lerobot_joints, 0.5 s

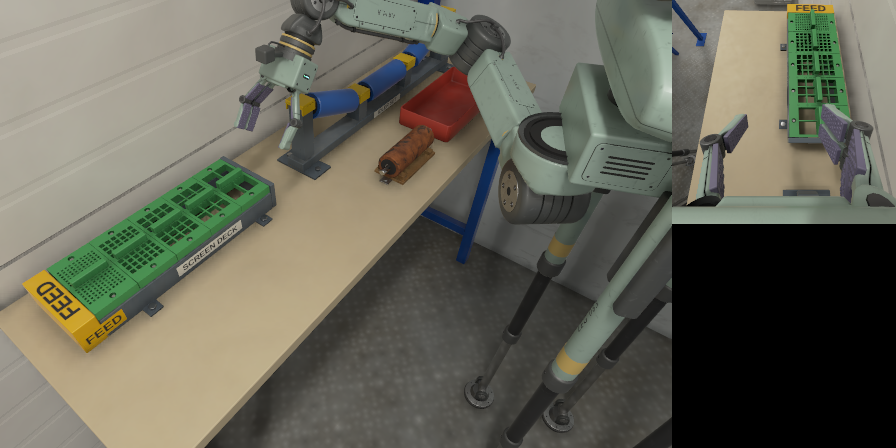R joints 73 101 -68 103 -54 76 -31, 715 -18 203, 24 56 -79, 92 -38 1, 90. Torso joints 594. Base. Camera 404 635 682, 18 -68 -71, -96 -26 1
{"j1.pos": 72.7, "j2.pos": 101.3, "j3.pos": -68.1, "j4.pos": 103.4, "j5.pos": -54.2, "j6.pos": 75.6, "j7.pos": -31.4, "grip.pos": 75, "t1.pos": 594.3, "forward.pos": 0.0, "left.pos": 0.0, "turn_left.pos": 0.0}

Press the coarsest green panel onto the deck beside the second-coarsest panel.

{"j1.pos": 74.1, "j2.pos": 101.4, "j3.pos": -66.8, "j4.pos": 105.2, "j5.pos": -53.1, "j6.pos": 76.2, "j7.pos": -30.6, "grip.pos": 75, "t1.pos": 594.3, "forward.pos": 0.1, "left.pos": 0.0, "turn_left.pos": 0.0}
